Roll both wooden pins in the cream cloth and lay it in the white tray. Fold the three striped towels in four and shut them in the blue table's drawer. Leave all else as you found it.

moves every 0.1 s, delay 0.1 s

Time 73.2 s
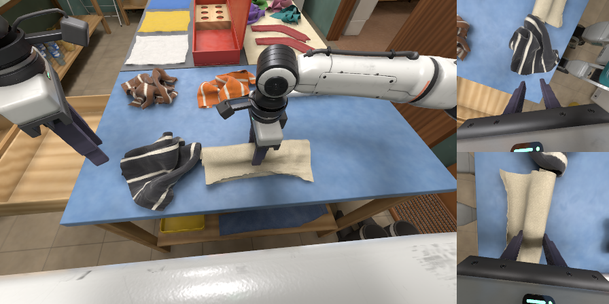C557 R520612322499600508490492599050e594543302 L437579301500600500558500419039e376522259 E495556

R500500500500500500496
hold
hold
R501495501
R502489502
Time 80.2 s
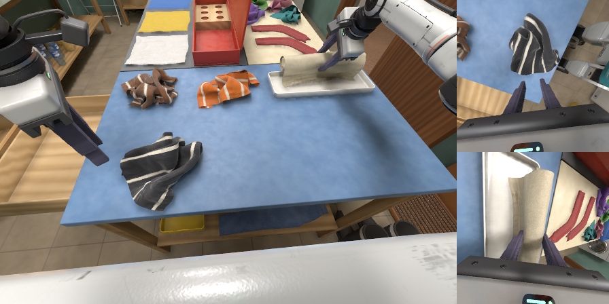C557 R585598415495584554491446584050e591541303 L437579301500600500558500419039e376522259 E495556

hold
R500500500
hold
hold
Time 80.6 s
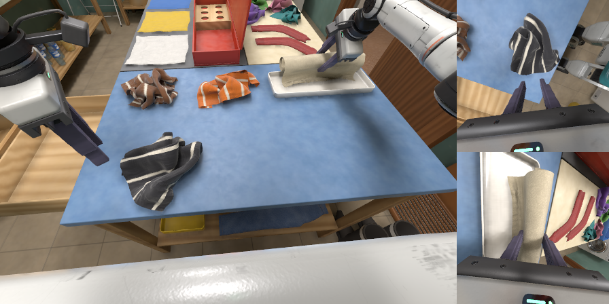C557 R585599415495584554491446584050e591541304 L437579301500600500558500419039e376522259 E495556

hold
R500496503503500501500
R499492507506500501500
R499489509507500501500
R499488511509500501500e510498497
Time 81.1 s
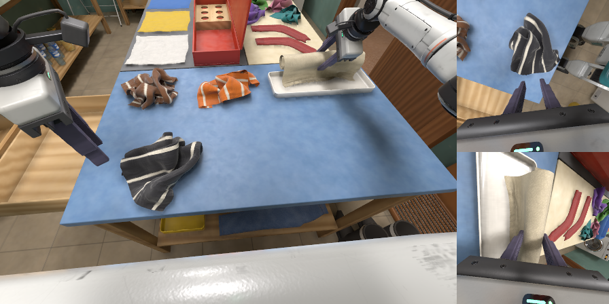C557 R585596417494581559492441580050e593542302 L437579301500600500558500419039e376522259 E495556

R499489513510500501500
R499492514510500501500
R498498516510500501500
R498501517511500501500
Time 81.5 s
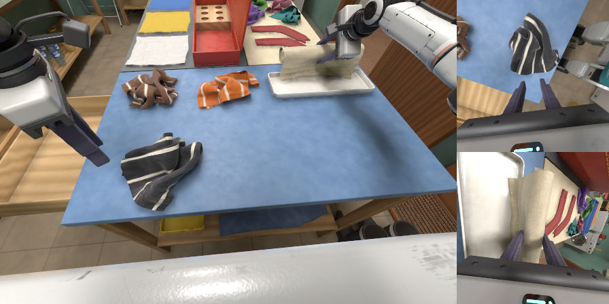C557 R584593423493571570493430571050e595544301 L437579301500600500558500419039e376523259 E495556

R499505516510500501500
R499507513507500501500
R499509507504500500500
R500510502
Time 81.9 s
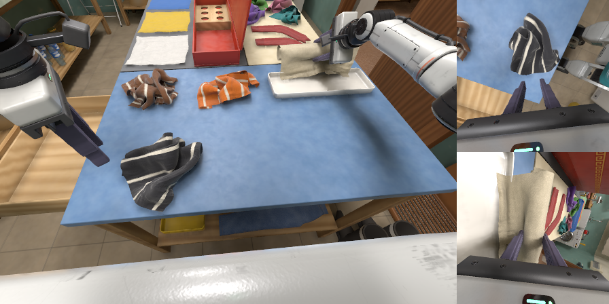C557 R584596429492562578494422562050e592548302 L437579301500600500558500419039e376523259 E495556

R501511500
R500508500
R500505498499500500500
R501502495498500500500
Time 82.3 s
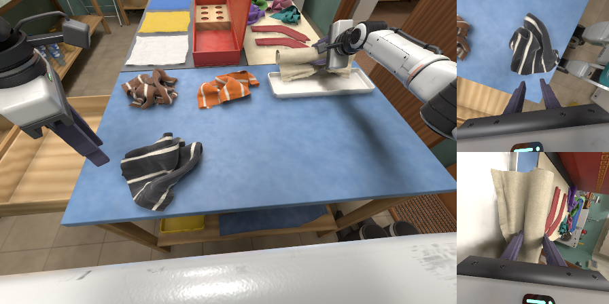C557 R584600430492561579494421561050e591550302 L437579301500600500558500419039e376523259 E495556

R501501491496500500500
R501500488495500499500
R501500486495500499500
R501501485494500500500
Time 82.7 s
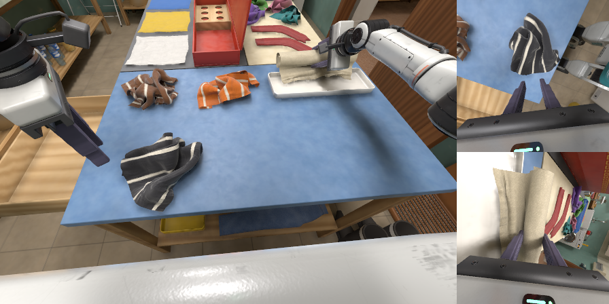C557 R584601425493566575493425566050e596548300 L437579301500600500558500419039e376523259 E495556

R502501486493500500500
R502501487493500500500
R500502488493499499500
R500502489493500499500
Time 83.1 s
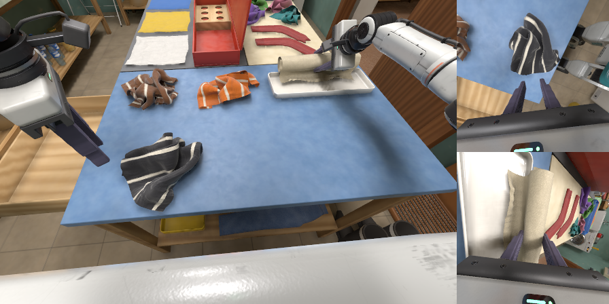C557 R585602419493574567493432573050e598547299 L437579301500600500558500419039e376523259 E495556

R501503490493500499500
R501504491493500499500
R500504491493500500500
R501505490493500500500
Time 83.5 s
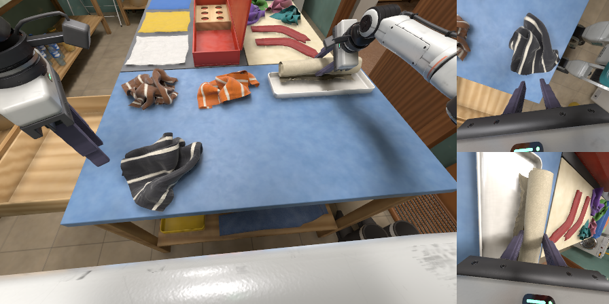C557 R585603415494580560492440579050e597545300 L437579301500600500558500419039e376523259 E495556

R501505490493500499500
R501505490493500499500
R501505490492500499500
R501505489493500499500
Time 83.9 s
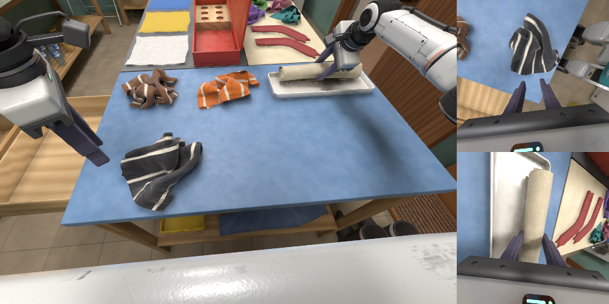C557 R586605411495586551491449586050e594544302 L437579301500600500558500419039e376523259 E495556

R500506489493500499500
R502507489493500499500
R501505491494500500500
R500504493496500500500
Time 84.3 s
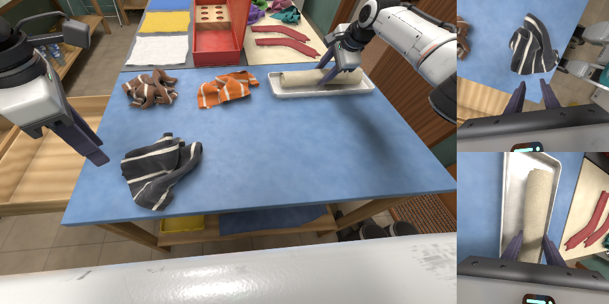C557 R586608406496591541491459591050e590543304 L437579301500600500558500419039e376523259 E495556

R500502496
hold
hold
hold
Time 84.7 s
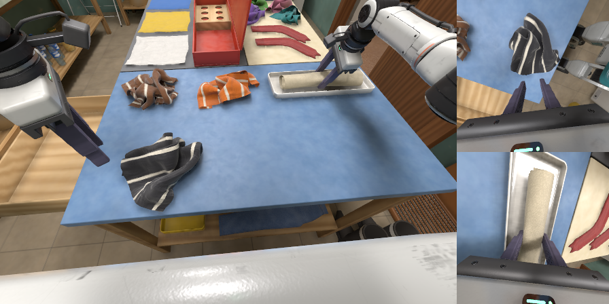C557 R586609404496593537491462592050e589543304 L437579301500600500558500419039e376523259 E495556

R500500498499500500500
R500501496497500499500
R500501496497500499500
R500500496498500500500
hold
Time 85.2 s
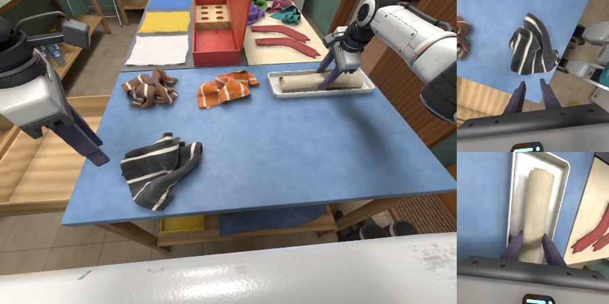C557 R586610403497594534490465593050e587543305 L437579301500600500558500419039e376523259 E495556

hold
hold
R500499501500500500490
R500499502500500500513
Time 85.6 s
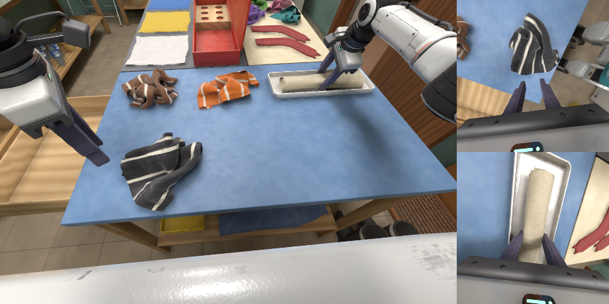C557 R587610402496594534491466594050e587543305 L437579301500600500558500419039e376523259 E495556

R499499502
R499499502500500500517
R500500502
hold
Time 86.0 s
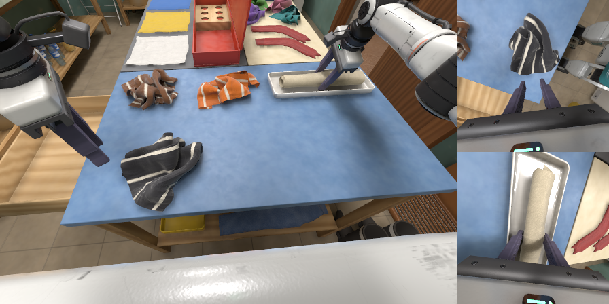C557 R586610403496594534491466594066e583542306 L437579301500600500558500419039e376523259 E495556

R500500501
R501500500
hold
hold
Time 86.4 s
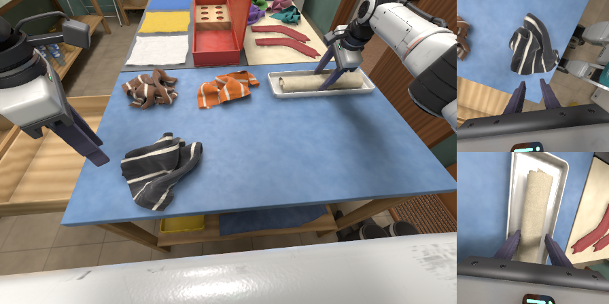C557 R586609404496594534491466594066e583542306 L437579301500600500558500419039e376523259 E495556

R500496499
R501491498
R501487496
R500485495
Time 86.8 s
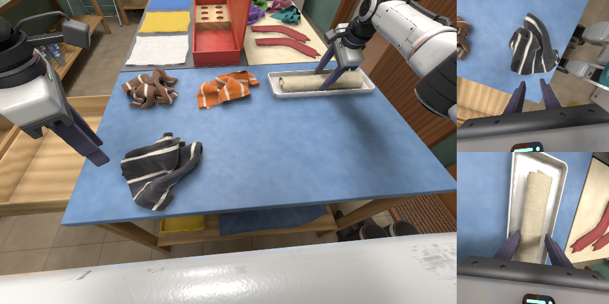C557 R587607403496594534491466594066e587541305 L437579301500600500558500419039e376523259 E495556

R500483494
R500482494500500500503e514490496
R501483493 Le500502500
R500485492e514493496
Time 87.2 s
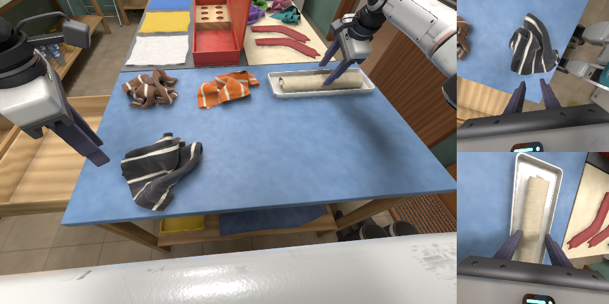C557 R587601401497594534491466594066e593539303 L437580301500600500558500419039e376523259 E495556

R498487489499501500500
R494485485498503501496
R489487478496505501500
R484487473495507501490
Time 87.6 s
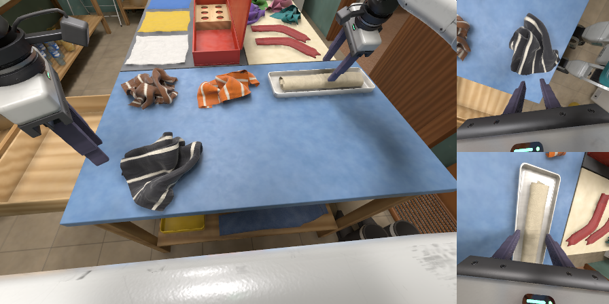C557 R585593395497595532494468595069e601535299 L437579301500600500558500419039e376522259 E495556

R481487469495508502500
R478487467494509502497
R477488466493510502500
R476489466493510503497e506492495
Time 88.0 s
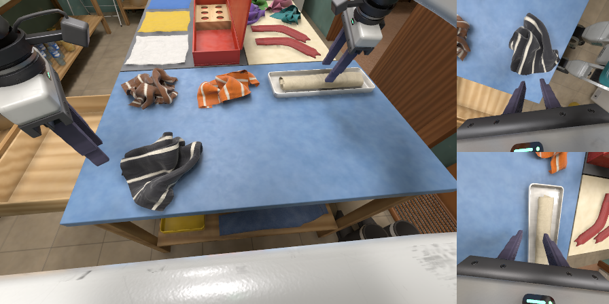C557 R576587381499597525507475597056e607533295 L437579301500600500558500419039e376523259 E495556

R477490468494510503500
R479491471494509502497
R483492477495507501500
R487494483496505501500
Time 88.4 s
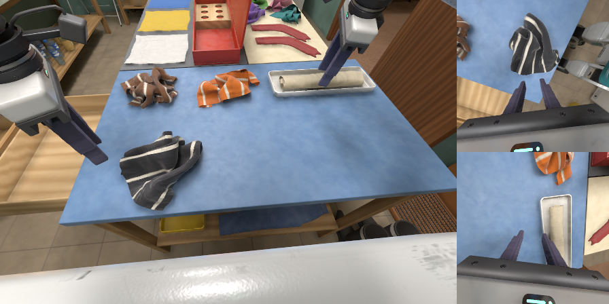C557 R568582368499598518520483596050e608530294 L437578301500600500558500419039e376522259 E495556

R493497491
R498500497
hold
R500500500
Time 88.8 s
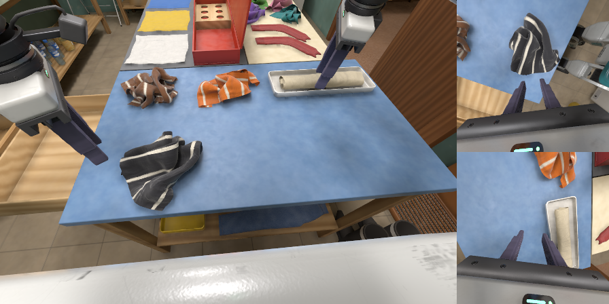C557 R564581364499599515525486596050e608529294 L437578301500600500558500419039e376522259 E495556

R499500499
R492500495499501501500 L497500501500497500500
R486501489499503501500 L493501502500495500500
R480501485499504500500 L490501502500494500500
